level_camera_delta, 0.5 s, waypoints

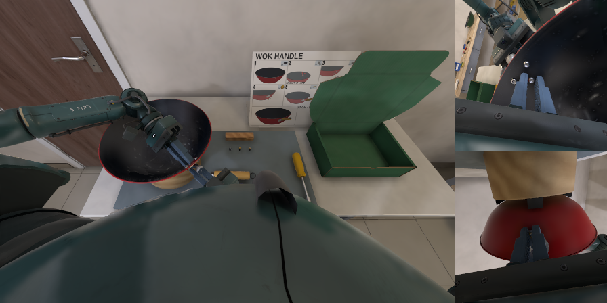R -93 417 229, -72 6 69, -68 13 -72, 7. L -116 399 247, 65 53 -55, -62 79 2, 13. Base. Head 12 55. Camera 1364, 0 82 57, 100 0 0

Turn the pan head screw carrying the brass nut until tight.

R499501500500500500493 L500500500416432570500 B500500500
